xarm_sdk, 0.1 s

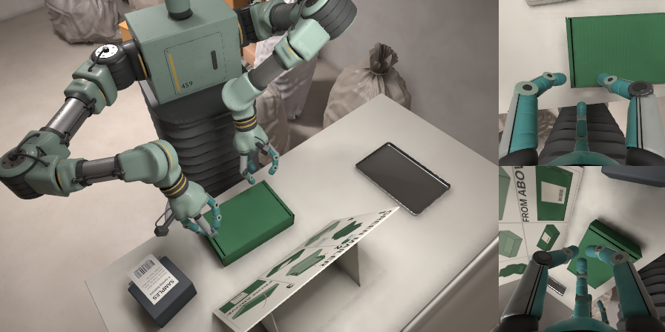R 517 -154 164, 33 27 -91, -94 2 -34, 12, tips 0 -14 146, 13 8 147, -12 7 146. L 388 38 125, 34 2 -94, 53 -83 17, 57, tips 0 36 146, 31 -18 146, -33 -20 147. Base. Camera 960 -227 937, -58 24 -78, 44 89 -5
right.set_servo_cartesian([516.6, -153.9, 163.9, -159.7, 15.0, -85.6])
right.set_gripper_position(75)
right.move_thumb(0.0, -13.9, 146.5)
right.move_index(12.6, 7.7, 146.8)
right.move_middle(-12.1, 7.1, 146.1)
left.set_servo_cartesian([388.5, 38.0, 125.1, 169.7, -17.1, 35.5])
left.set_gripper_position(343)
left.move_thumb(0.0, 35.7, 146.2)
left.move_index(30.9, -17.7, 146.4)
left.move_middle(-33.3, -19.8, 147.4)
base.move(0.0, 0.0, 0.0)

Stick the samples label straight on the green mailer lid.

right.set_servo_cartesian([518.0, -153.7, 163.4, -159.8, 15.0, -85.6])
right.move_index(12.3, 8.2, 146.6)
right.move_middle(-12.4, 7.3, 146.2)
left.set_servo_cartesian([386.0, 49.5, 135.0, 169.9, -17.1, 35.5])
left.set_gripper_position(335)
left.move_thumb(0.0, 35.5, 146.1)
left.move_index(31.0, -18.2, 146.5)
left.move_middle(-31.3, -18.1, 146.8)
base.move(-0.1, 0.0, 0.0)
